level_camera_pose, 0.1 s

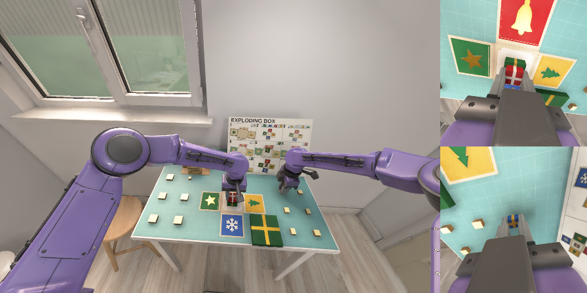R 292 592 400, 0 100 0, 6 0 100, 21. L 55 579 356, 0 100 0, 100 0 -6, 33. Base. Camera 626, 0 64 77, 100 0 0
R573648350500600500506500600021 L514645339500600500600500494033 B500500500

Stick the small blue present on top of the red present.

R573648350500600500506500600018 L514645339500600500600500494049
